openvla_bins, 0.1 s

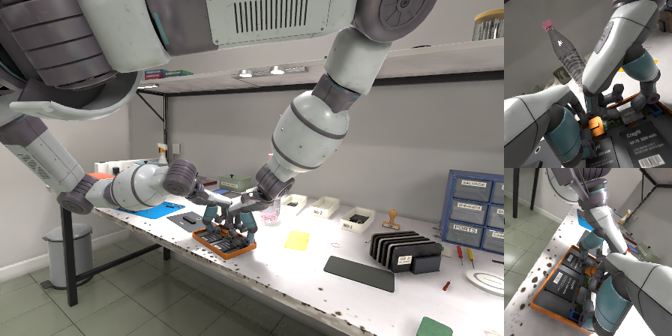R -37 232 789, -5 98 18, -62 -17 77, 12, tips 24 36 133, 26 81 135, 9 54 93. L -106 216 853, 7 96 26, -63 24 -74, 2, tips 24 -42 132, 27 -75 135, 9 -54 93. Base. Camera 362, 4 -99 -16

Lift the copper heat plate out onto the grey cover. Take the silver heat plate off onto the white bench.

128 129 128 128 129 128 25 128 128 128 128 128 128 128 128 128 128 128 128 128 128 128 8 128 127 128 128 128 128 128 128 128 128 128 128
